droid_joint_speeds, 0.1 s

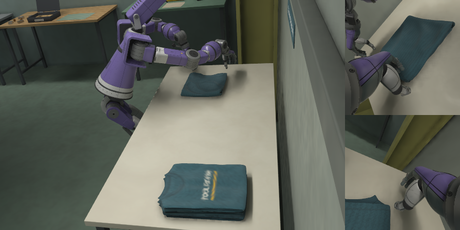R joints 96 10 -67 53 63 -50 -7, 684 29 875, 8 2 -100, 72 69 7, 54, tips 15 12 124, 21 81 125, 4 81 125, -13 82 122. L joints 107 53 -94 124 68 -62 27, 420 113 883, -16 17 -97, -66 71 23, 55, tips 15 -12 124, 21 -81 125, 4 -82 126, -13 -82 121. Torso joints 413. Base. Camera -114 -2184 1858, 14 86 -50, 97 -23 -13

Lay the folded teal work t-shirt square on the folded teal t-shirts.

[0.04, 0.03, 0.02, 0.03, 0.18, -0.20, -0.25, 0.44, 0.000, 0.000, 0.000, 0.000, 0.000, 0.000, 0.000, 0.000, 0.000, 0.000, 0.000, 0.000, -0.07, 0.02, 0.06, 0.11, -0.33, -0.14, 0.74, 0.43, 0.000, 0.000, 0.000, 0.000, 0.000, 0.000, 0.000, 0.000, 0.000, 0.000, 0.000, 0.000, 0.000, 0.000, 0.000, 0.00]
